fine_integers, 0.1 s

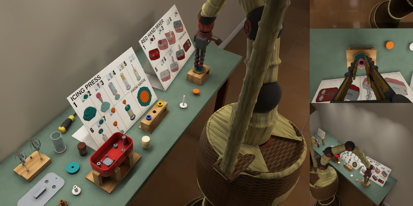R 535 -269 957, 0 0 -100, -32 95 0, 23. Base. Camera -315 750 1960, 54 -45 -71, -63 -77 1
53546,-26871,95666,-5155,30942,50,2318,0,0,0

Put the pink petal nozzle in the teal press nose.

53532,-26866,95676,-5155,30940,47,3833,14,10,0
